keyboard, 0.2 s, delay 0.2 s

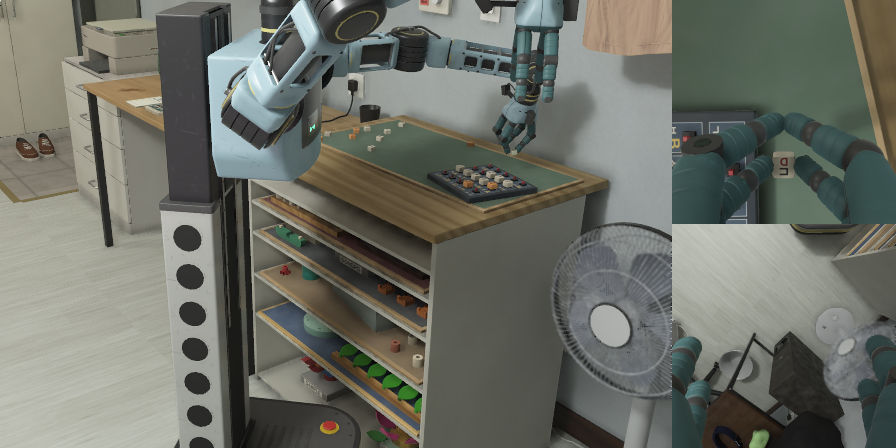R 292 239 1115, 0 100 0, 15 0 99, 112, tips 19 -66 131, 19 66 131, -19 66 131, -19 -66 131. L 447 555 1854, -12 94 32, 93 -1 38, 0, tips 19 7 130, 19 -7 130, -19 -15 131, -19 15 131. Base. Camera 636, 0 39 92, 100 -1 0

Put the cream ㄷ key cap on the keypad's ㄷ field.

L> a8 f1 s20 q19 thumb 0 -1 0
